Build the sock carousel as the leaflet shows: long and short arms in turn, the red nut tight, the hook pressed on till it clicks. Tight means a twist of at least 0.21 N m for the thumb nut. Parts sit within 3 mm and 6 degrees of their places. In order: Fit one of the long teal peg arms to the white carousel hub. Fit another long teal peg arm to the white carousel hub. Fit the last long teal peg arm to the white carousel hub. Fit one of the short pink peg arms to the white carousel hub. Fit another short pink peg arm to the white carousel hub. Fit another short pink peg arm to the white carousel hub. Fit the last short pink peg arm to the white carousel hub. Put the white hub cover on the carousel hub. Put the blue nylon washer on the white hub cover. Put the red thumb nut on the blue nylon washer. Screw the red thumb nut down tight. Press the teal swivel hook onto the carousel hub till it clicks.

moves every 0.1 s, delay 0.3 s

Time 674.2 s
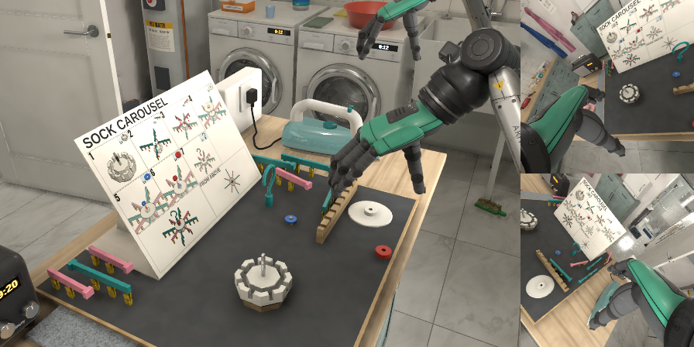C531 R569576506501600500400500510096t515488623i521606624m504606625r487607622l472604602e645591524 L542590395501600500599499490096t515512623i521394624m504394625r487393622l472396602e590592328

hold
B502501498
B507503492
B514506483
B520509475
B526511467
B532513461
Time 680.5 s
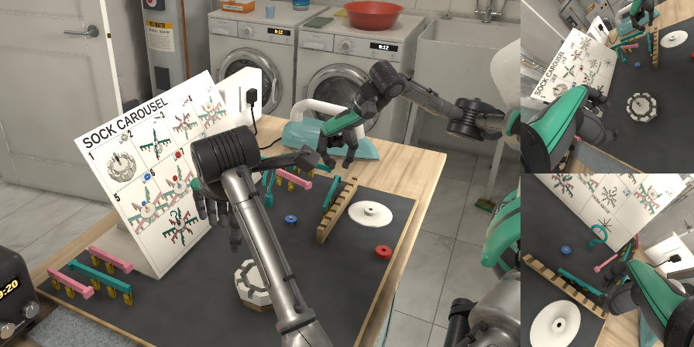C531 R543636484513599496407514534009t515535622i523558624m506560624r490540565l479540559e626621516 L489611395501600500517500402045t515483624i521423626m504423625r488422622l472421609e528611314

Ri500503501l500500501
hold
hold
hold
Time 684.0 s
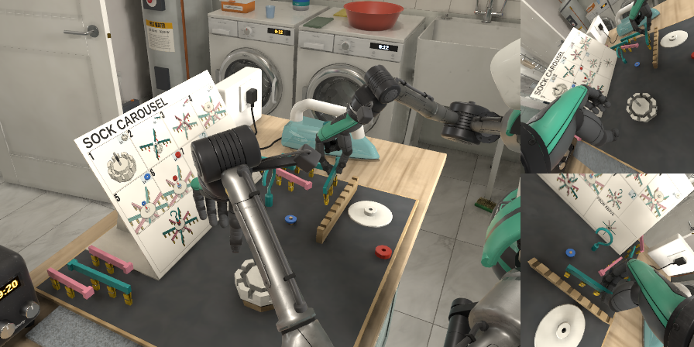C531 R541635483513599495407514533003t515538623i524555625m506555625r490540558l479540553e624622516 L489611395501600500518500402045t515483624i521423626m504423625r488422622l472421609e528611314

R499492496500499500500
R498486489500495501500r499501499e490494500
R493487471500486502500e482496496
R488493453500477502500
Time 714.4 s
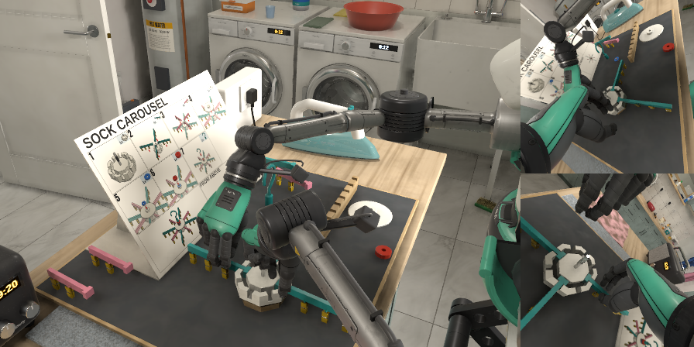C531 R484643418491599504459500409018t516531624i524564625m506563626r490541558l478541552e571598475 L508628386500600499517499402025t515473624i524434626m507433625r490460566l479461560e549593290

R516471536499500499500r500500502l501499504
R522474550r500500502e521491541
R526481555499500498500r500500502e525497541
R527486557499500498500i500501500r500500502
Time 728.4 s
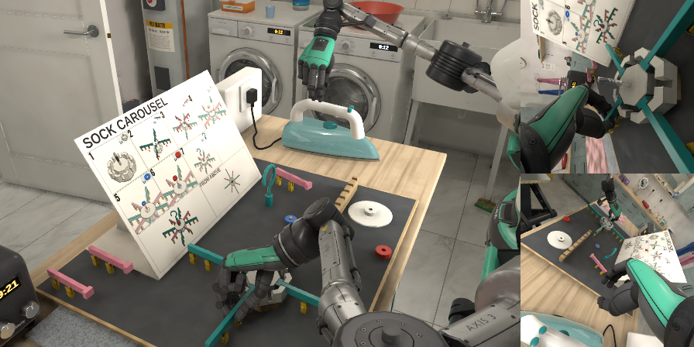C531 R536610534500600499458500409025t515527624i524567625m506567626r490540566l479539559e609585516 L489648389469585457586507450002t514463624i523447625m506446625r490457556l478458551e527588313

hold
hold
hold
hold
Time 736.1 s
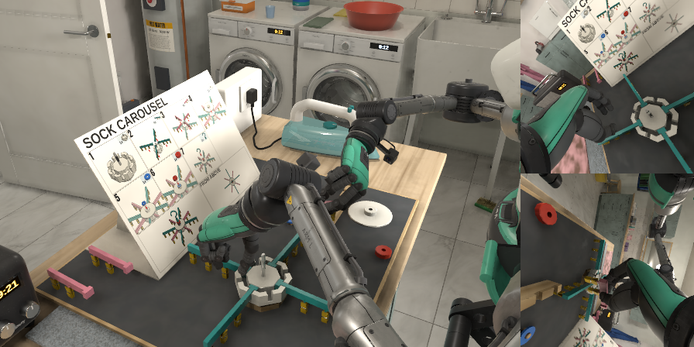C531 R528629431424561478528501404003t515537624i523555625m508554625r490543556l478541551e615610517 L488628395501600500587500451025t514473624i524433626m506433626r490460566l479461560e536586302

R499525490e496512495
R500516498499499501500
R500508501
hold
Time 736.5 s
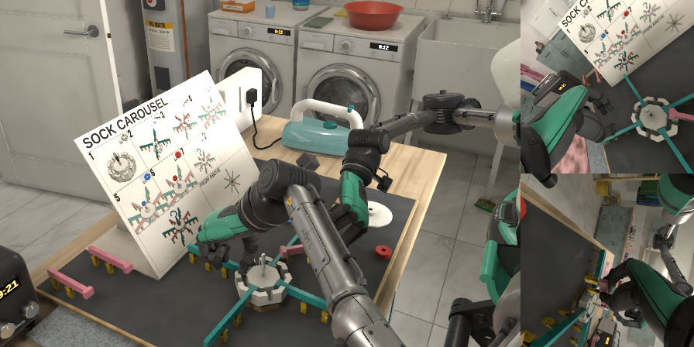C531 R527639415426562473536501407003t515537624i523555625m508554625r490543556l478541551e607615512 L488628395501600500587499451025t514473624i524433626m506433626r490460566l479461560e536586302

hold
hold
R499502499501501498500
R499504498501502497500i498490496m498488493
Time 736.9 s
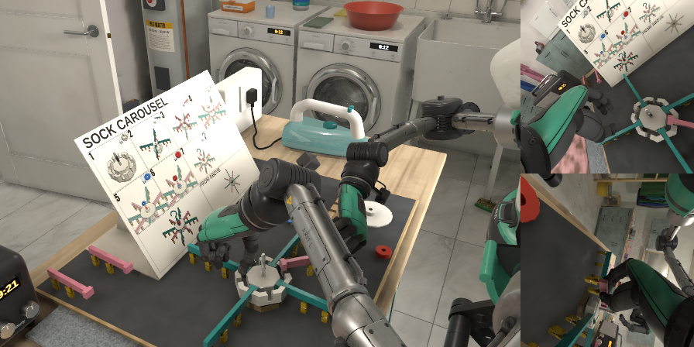C531 R527642415426561471537501407003t515537624i523555625m508554625r490543556l478541551e607617511 L488628395501600500587500451025t514473624i524433626m506433626r490460566l479461560e536586302

R499505498
R500506499500501499500
R500507500
R500508500
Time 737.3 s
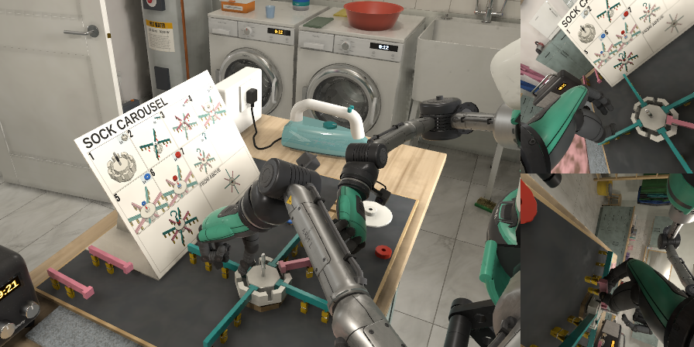C531 R526643414427563473535501406002t515537624i523555625m508554625r490543556l478541551e606616511 L488628395501600500587500451025t514473624i524433626m506433626r490460566l479461560e536586302

R500508500
R501507500
R501505500
R501503500
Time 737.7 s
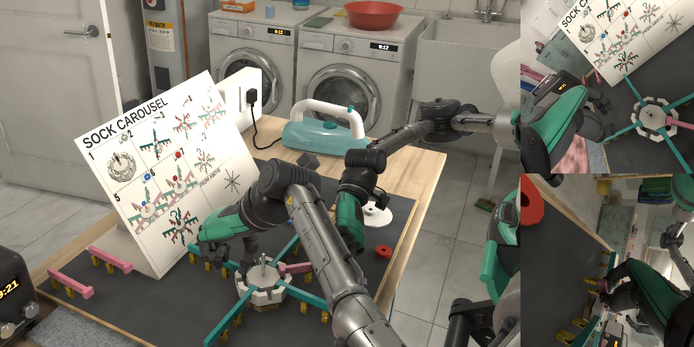C531 R526646414427563473534500406003t515537624i523555625m508554625r490543556l478541551e607618510 L488628395501600500587500451025t514473624i524433626m506433626r490460566l479461560e536586302

hold
hold
R500500500501500498500t500510497i499495498m498494497 Lm500501500
R500500500501500496500t501500500i500500501m500499500
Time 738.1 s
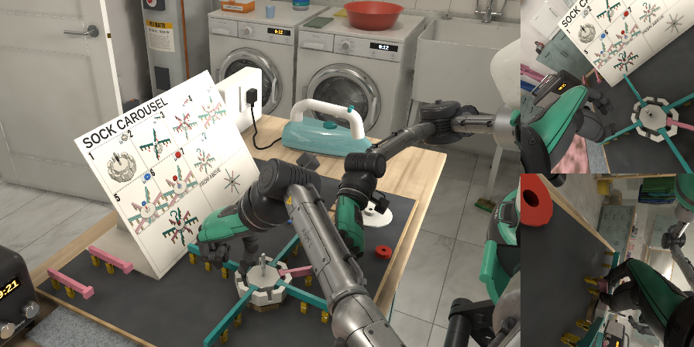C531 R526648414427563474534500406003t515537624i523555625m508554625r490543556l478541551e607619510 L488628395501600500587500451025t514473624i524433626m506433626r490460566l479461560e536586302

Rt500499500i500501500m500501500
Rt500499500i500502500m501502500
R500498500t500499499i500502499m500502499
R500494500t500498500i500503500m500503500
R500490500t500492500i500508500m500510500r500498504l500500502
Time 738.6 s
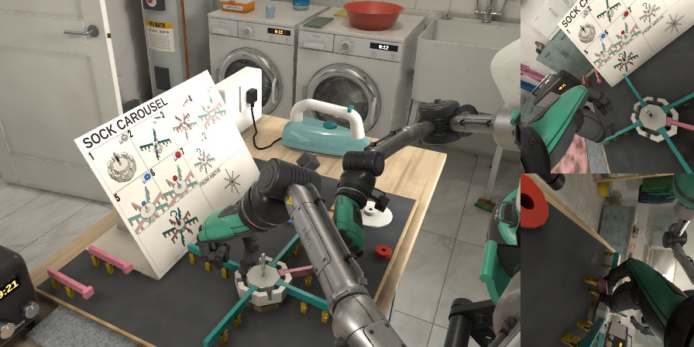C531 R526648414429566474534500406006t515535624i523556626m508555625r490543556l478541551e606618510 L488628395501600500587500451025t514473624i524433626m506434626r490460566l479461560e536586302

R501487500i500509500m499510500r500499504l500499503 L501499501
R503487503501500499500t500495500m499507500r500498507l501498506 L502494506499503501500
R506488507501500496500 L505489515499508501500
R513488517502500492500r500500503l500500503e502495502 L510491532499517501500e487488518
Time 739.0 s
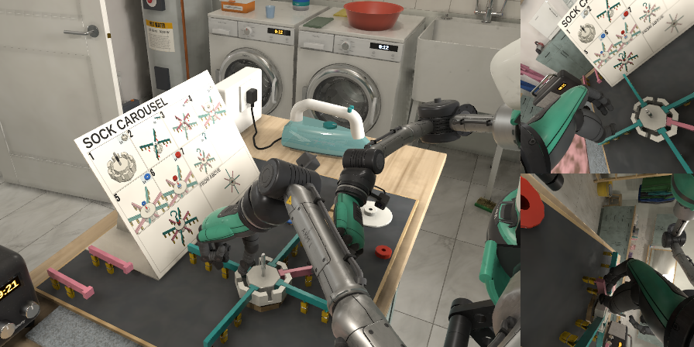C531 R526645414429566474534500406018t515530624i523562625m508563625r490542558l478541552e605617510 L488628395501600500587500451025t514473624i524433626m506434626r490460566l479461560e536586302

R521486526504500488500r500500502l500500502e514482513 L515497549498525501500e480485528
R529486535505500484500r500500502e520475516 L518502558497529502500e477487537
R533485541506500482500e523475515 L520504561498531503500e477490541
R536487543507500480500r500500501l501500501e524482513 L521507560499532503500
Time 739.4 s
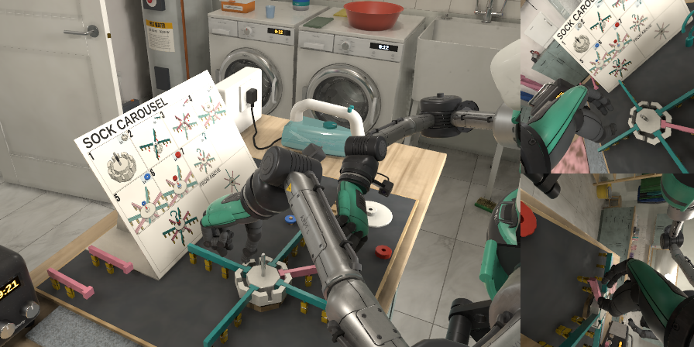C531 R530641419435572476535500406025t515527624i523567625m507567625r490541563l478540557e608613513 L491625405499600499577500437025t514473624i524433626m506434626r490460566l479461560e530582309

R535487543507500479500e521483510 L520507560499532503500
R535487543507500479500e520483508 L519507560499532503500
R536488543507500479500e520485507 L519508561500532503500
R535488543507500479500e517487505 L520507561501531504500
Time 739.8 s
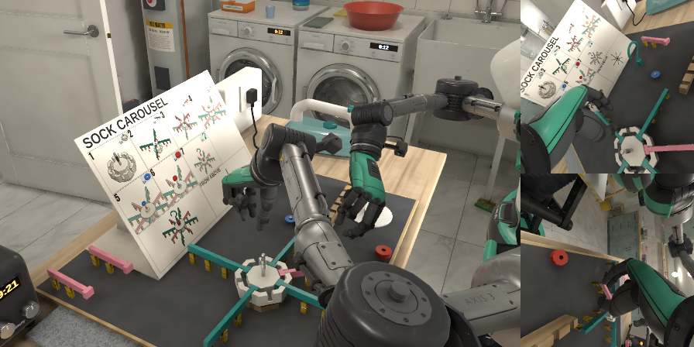C531 R545635436455588483535500406025t515527624i523567625m507567625r490541565l479539559e618604519 L499627429495600496542499409025t514473624i524433626m506434626r490460566l479461560e521579327

R533489541507500480500e516489504 L520507560501531504500
R529491535506500482500 L519507559502532504500
R524493528505500486500 L519508559502532503500
R516495520504500490500 L519509558502531503500
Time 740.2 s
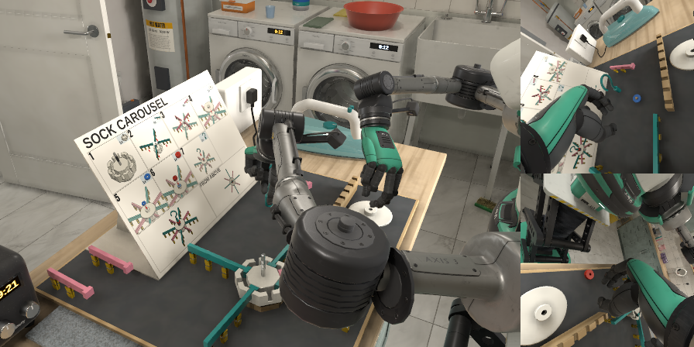C531 R558631452478597491535499406025t515527624i523567625m507567625r490541566l479539559e625600521 L505630452490599498504498400025t514473624i524433626m506434626r490459566l479461560e517580344

R510497513503500493500 L518509557502530503500
R505498507 L515509549503526503500
L513509539502521502500
L508508524502513502500
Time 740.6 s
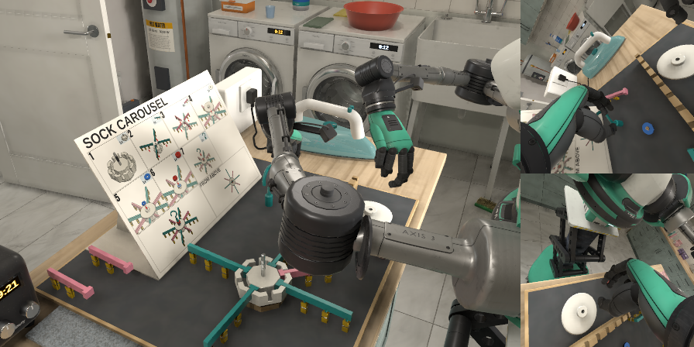C531 R569628465499600499535499406025t515527624i523567625m507567625r490541566l479539559e630597522 L514633479486599506454499411025t514473624i524433626m506434626r490460566l479461560e520589377

R501500499 L505508513502507501500
L501505504501503501500
R500500499 L501502501
hold
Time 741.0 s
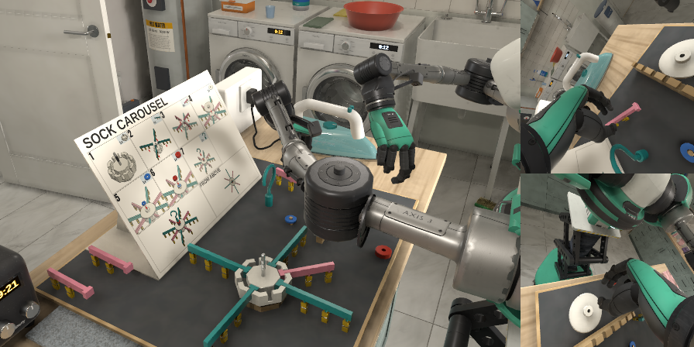C531 R570628467501600500535499406025t515527624i523567625m507567625r490541566l479539559e630597522 L518637494487598512433500426025t514473624i524433626m506434626r490459566l479461560e527593392

hold
hold
hold
L499499500
hold
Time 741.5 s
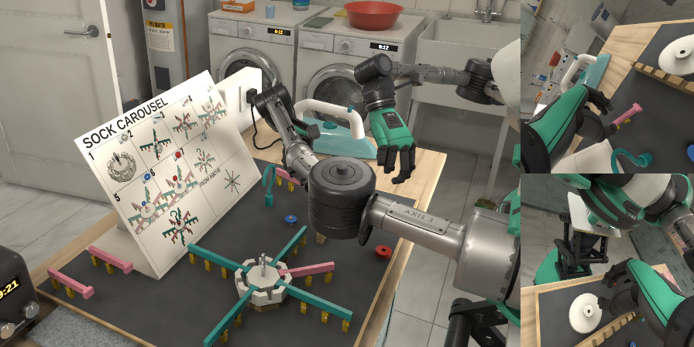C531 R570628466501600500535500406025t515527624i523567625m507567625r490541566l479539559e630597523 L519638495486598513431500427025t514473624i524433626m506434626r490459566l479461560e528594393

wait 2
L502505499
L503510497501500501500e495502493
L503515497e495504492
L503517497501500501500e496506494
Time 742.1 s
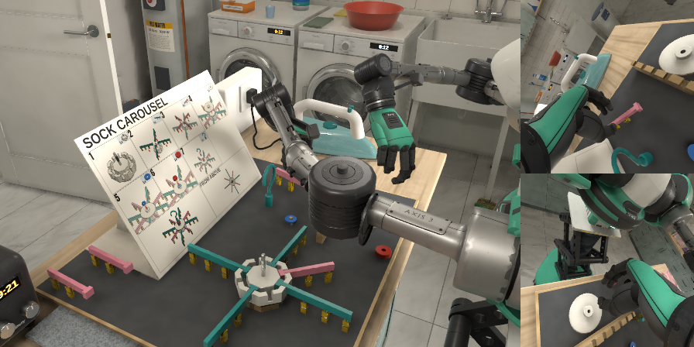C531 R570628466501600500535500406025t515527624i523567625m507567625r490541566l479539559e630597523 L519638495486598513431500427025t514473624i524433626m506434626r490459566l479461560e528594393

L503517498
L500513499t501497500i500503500m500504500
L500509500t501495500i500506500m500506500
L500504500m500506500
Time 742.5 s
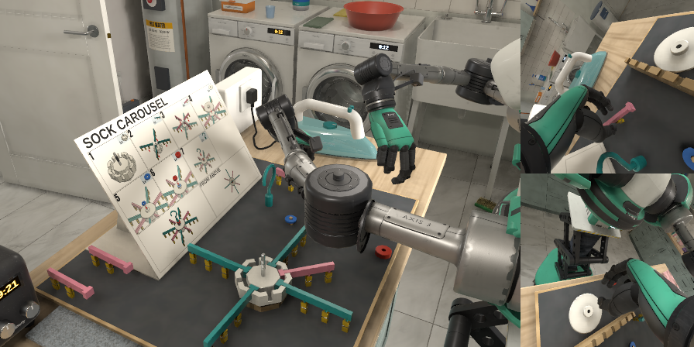C531 R570628466501600500535500406025t515527624i523567625m507567625r490541566l479539559e630597523 L520645494485598514431500427025t514473624i524433626m506434626r490459566l479461560e527596391

L501501500t500496500i500506500m500506500
Lt500496500i500506500m500506500
Lt500496500i500506499m500506499
L500499500t500496500i499506499m500506499
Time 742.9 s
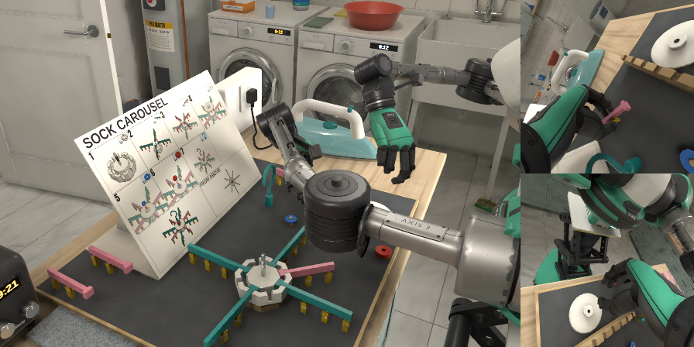C531 R570628466501600500535500406025t515527624i523567625m507567625r490541566l479539559e631597522 L520648494485598514431500427014t515468624i524439626m506440626r490459566l479461560e527598391

L500497500t500501500i499506500m500503500
L500493500t500494498i499502499m500502498
L500488500t501485495i499504498m500505497r500500498l500500498
L500484500t502476491i498507496m499509495r500500497l501500497
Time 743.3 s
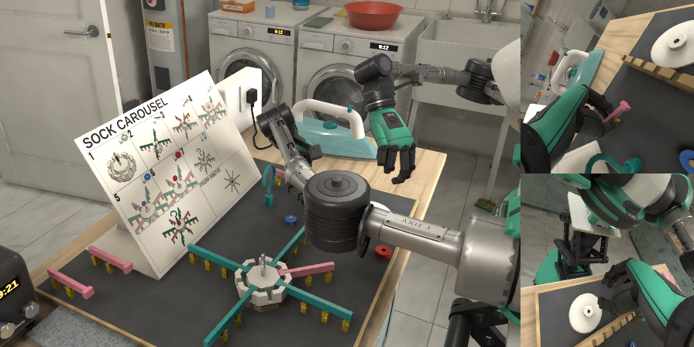C531 R570628466501600500535500406025t515527624i523567625m507567625r490541566l479539559e631597522 L520648494485598514431500427006t515466625i524445625m506446626r490459566l479461560e527598391

L500480499i498509496m499510495r500500497
L501477499i498511495m499512494r500500497l501499497
L500480500r500500497
L500486500r500500497l500500498
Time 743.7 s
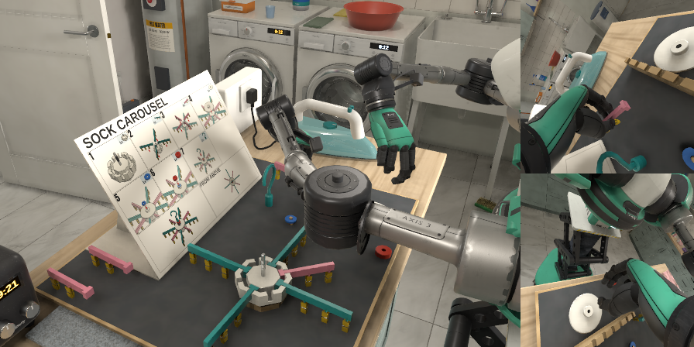C531 R570628466501600500535500406025t515527624i523567625m507567625r490541566l479539559e630597523 L520642494485598514431500427003t515463624i524445625m506446625r490460563l479461557e526595391

L500493500t503478491i497510496r500500497l500500498
hold
Lr500499497l500499498
hold
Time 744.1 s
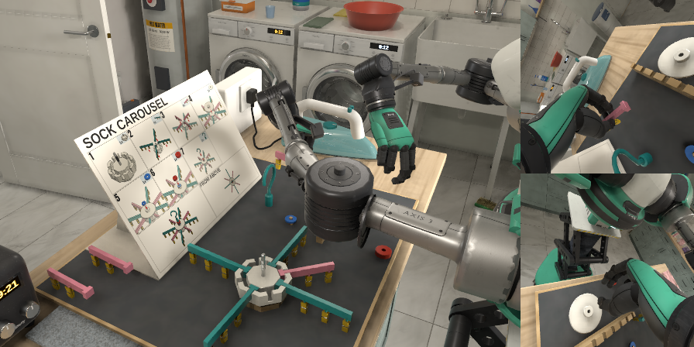C531 R570628466501600500535500406025t515527624i523567625m507567625r490541566l479539559e630597522 L520635494485598514431500427003t515464624i524446625m507446625r490460560l479460554e527593391

L501498500
L502490499500499500500t502479492r499499499l500499499
L506482497500496500500e496487493
L516482490500487500500e488481478
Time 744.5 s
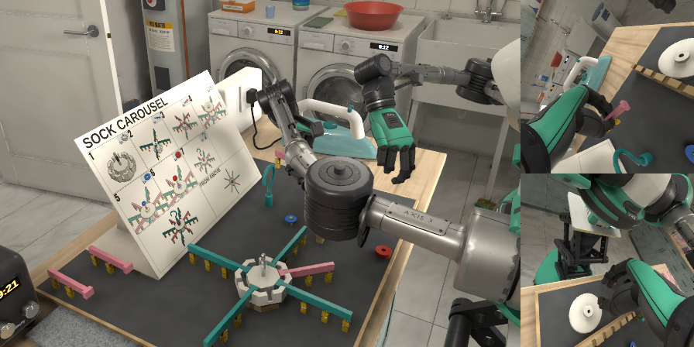C531 R570628466501600500535500406025t515527624i523567625m507567625r490541566l479539559e630597523 L520635494485598514431500427003t515463624i524446625m507446625r490459557l479459552e527592391

L526487482500479500500e484478465
L524493470501473499500e484472456
L515496460502470499500e487470451
L504500453501469499500e492470452
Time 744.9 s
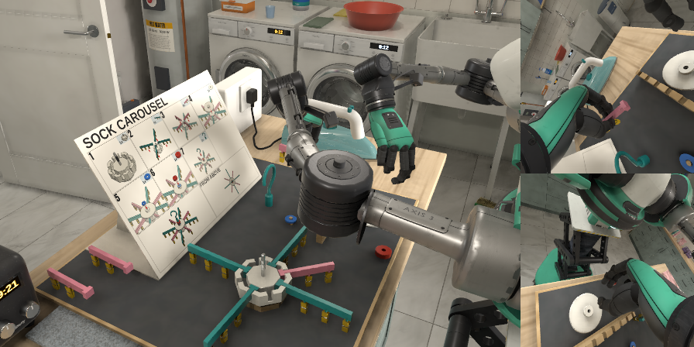C531 R570628467501600500535499406025t515527624i523567625m507567625r490541566l479539559e630597523 L526629490482598511445499417003t515464624i524446625m507446625r490458556l478459551e523586383

L498501452500469499500
L493499453500468499500
L491500454500468499500
L489500454500468499500
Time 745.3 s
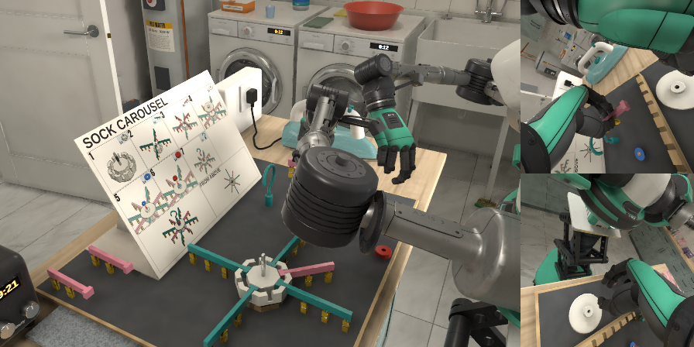C531 R570628466501600500535499406025t515527624i523567625m507567625r490541566l479539559e630597523 L528628472479598504485501401003t515464624i524446625m507446625r490458556l478459551e519573363

L488500454499468499500e504488472
L487499454499468500500
L487500454499467500500
L487500454499467500500
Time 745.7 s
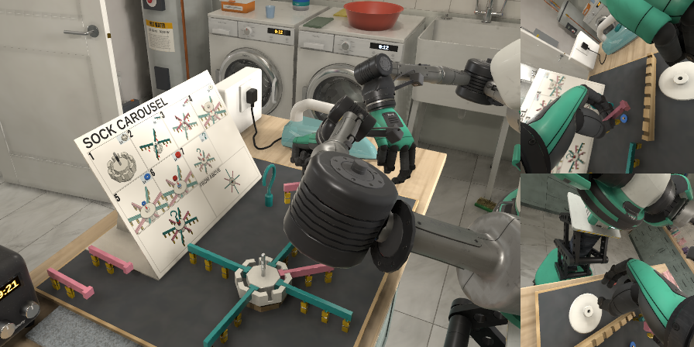C531 R570628466501600500535499406025t515527624i523567625m507567625r490541566l479539559e630597523 L524629452480598496531502405003t515464624i524446625m507446625r490458556l478459551e520568349

L487500454499468500500e505496482
L486500454498468500500e506493483
L486500453498467500500
L486499453499467500500
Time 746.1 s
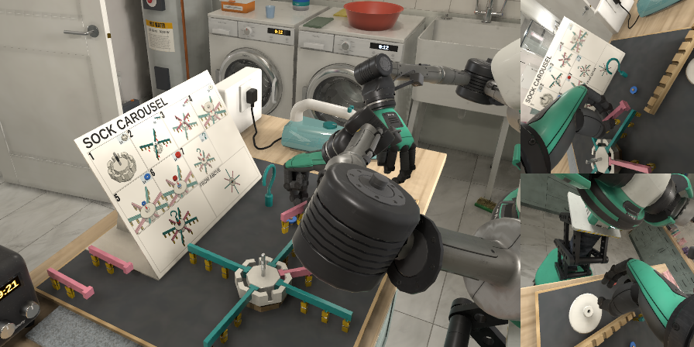C531 R570628466501600500535499406025t515527624i523567625m507567625r490541566l479539559e630597523 L520628435483598489566503425003t515464624i524446625m507446625r490458556l478459551e521567341

L487501453499468500500
L487503453498468500500
L486505453498468500500e504504485
L487509456498469499500e504503486
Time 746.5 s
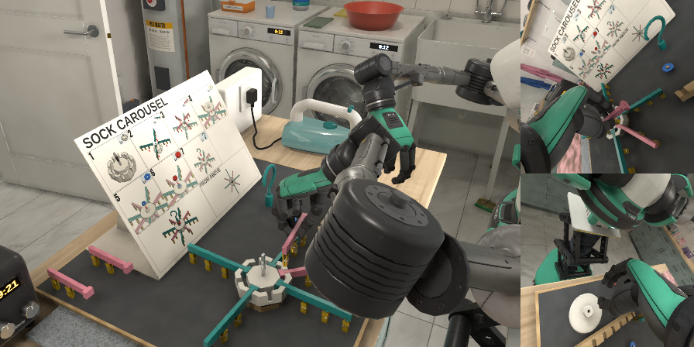C531 R570628466501600500535500406025t515527624i523567625m507567625r490541566l479539559e630597523 L514628415490598483592503462003t515464624i524446625m507446625r490458556l478459551e524566332

L488513459498471499500
L490520469498478500500
L494527479498486500500
L497525489498493500500
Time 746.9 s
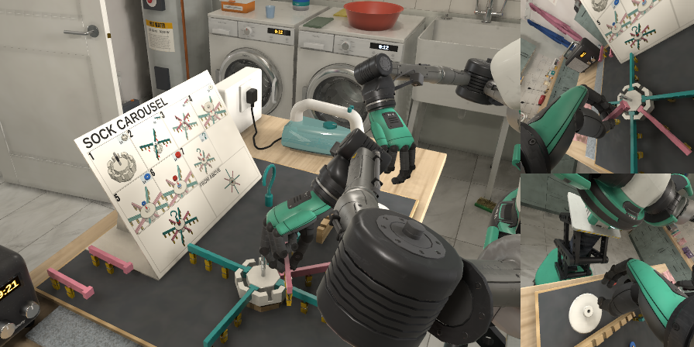C531 R570628466501600500535500406025t515527624i523567625m507567625r490541566l479539559e630597523 L509632395500598480599502510003t515464624i524446625m507446625r490458556l478459551e526569323

L499517496499497500500
L500508500
hold
hold
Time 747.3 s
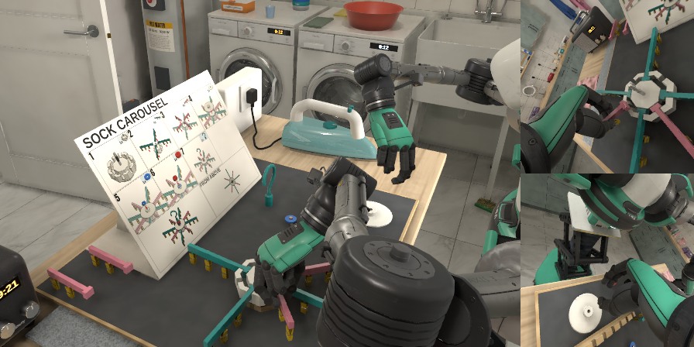C531 R570628466501600500535500406025t515527624i523567625m507567625r490541566l479539559e630597523 L507642389502598478597503523003t515464624i524446625m507446625r490458556l478459551e525573322

L496500501500501501500
L493501502500502501500
L495503501
L498505500
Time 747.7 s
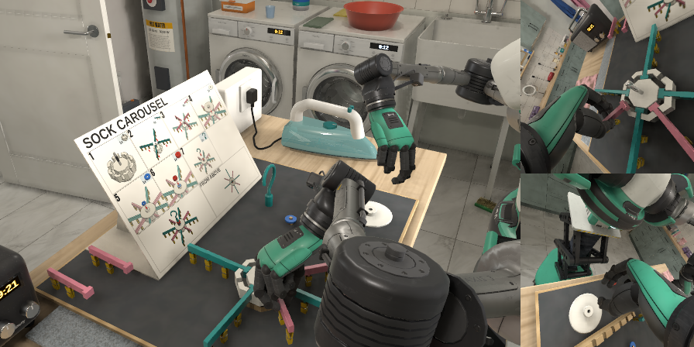C531 R570628466501600500535500406025t515527624i523567625m507567625r490541566l479539559e630597523 L507642389502598478597503523003t515464624i524446625m507446625r490458556l478459551e524574323

L500507500
L501508500i498509496r500499499
L501508500
L500507500
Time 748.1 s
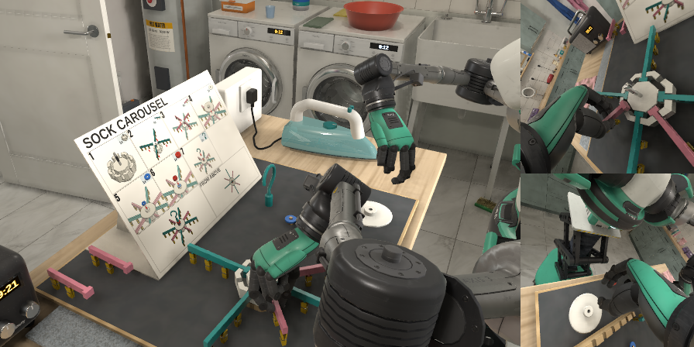C531 R570628466501600500535500406025t515527624i523567625m507567625r490541566l479539559e630597523 L505644389501598478598504521003t515464624i524446625m507446625r490458556l478459551e524575323

L500505500
L500503500501500500500
hold
hold
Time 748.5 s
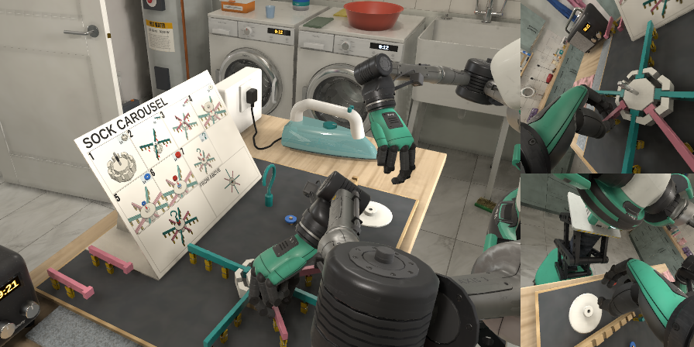C531 R570628466501600500535500406025t515527624i523567625m507567625r490541566l479539559e630597523 L505647389501598478598504521003t515464624i524446625m507446625r490457556l478459551e523576324

hold
L500500500498500500500t501489497i499505499m499506497e499496504
L500500501496500499500t500501500i500501500m500501500e498493509
Li500499500m500499500e498497506
Lt500501500i500498500m500498500
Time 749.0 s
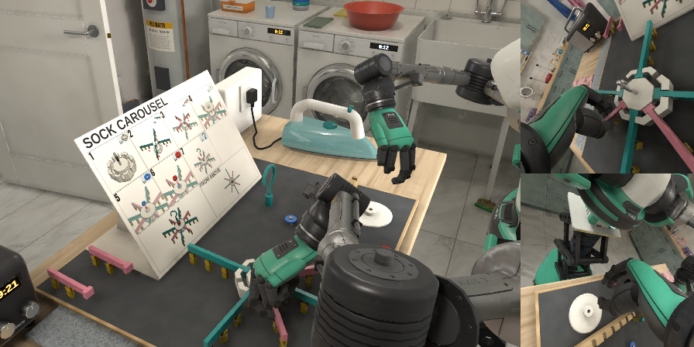C531 R570628466501600500535500406025t515527624i523567625m507567625r490541566l479539559e630597523 L505648390501598479598503521003t515464624i524446625m507446625r490457556l478459551e523576323

L500497499t500501500i500497500m500498500
L500494499t500502500i500497500m500497500
L500489500t500508500i500492500m500490500r500500503l500501502
L501486500t500501500i500498500m500496500r500501504l501502505
